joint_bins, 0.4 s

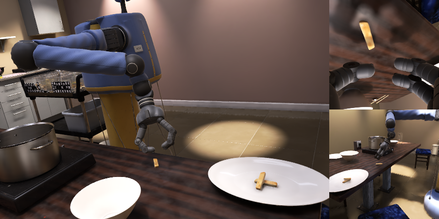R joints 95 84 -108 115 -66 -37 89, 657 -688 819, 41 -37 -83, 85 50 20, 30, tips 0 -27 159, 15 26 160, -15 25 160. Torso joints 630. Camera 1202 -1428 1251, -53 80 -29, 85 52 -14

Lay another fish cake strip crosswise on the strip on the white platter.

141 91 116 94 117 127 175 51 128 128 128 128 128 128 128 128 128 127
